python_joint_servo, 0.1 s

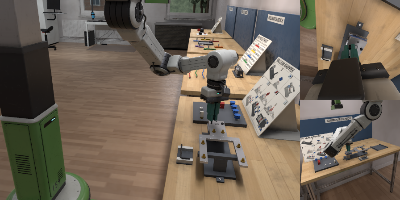R joints -77 51 92 119 -54 -107 -158, 665 48 106, 0 0 -100, 86 51 -1, 9. Torso joints 540. Base. Camera 583 -906 528, -16 92 -36, 98 18 2
arm.servo_j([-1.344, 0.882, 1.597, 2.082, -0.945, -1.869, -2.753])
arm.gripper.move(0.009)
torso.move(0.540)
base.move(0.000, 0.000, 0.000)

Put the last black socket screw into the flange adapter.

arm.servo_j([-1.352, 0.873, 1.612, 2.073, -0.929, -1.856, -2.742])
arm.gripper.move(0.000)
